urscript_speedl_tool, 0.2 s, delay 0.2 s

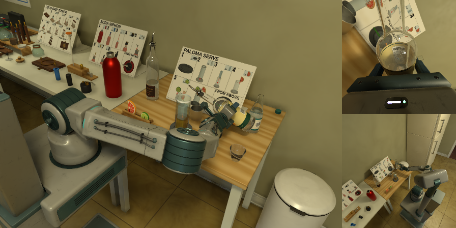R 290 631 944, 52 20 83, 46 -88 -8, 75. Base. Camera 774, 3 57 82, 100 -4 0

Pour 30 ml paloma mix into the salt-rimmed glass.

speedl(in_tool([0.007, -0.023, 0.003, 0.33, 0.01, 0.57]), a=5)
rq_move(115)
set_base([0.000, 0.000, 0.00])
